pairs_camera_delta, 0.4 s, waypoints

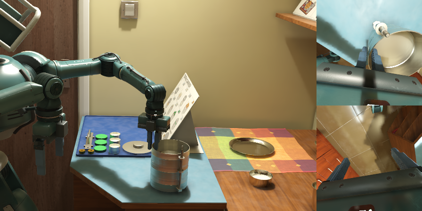R -289 148 1196, -4 95 31, 18 -30 94, 110. L -19 153 1658, -4 95 31, 95 14 -29, 14. Base. Camera 797, 5 -95 -31

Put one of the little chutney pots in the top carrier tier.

L: position x=+0 y=-51 z=-4 rotation rx=+0.2 ry=-3.5 rz=-1.1 | base forward=+0 left=+0 turn_left=+0.0
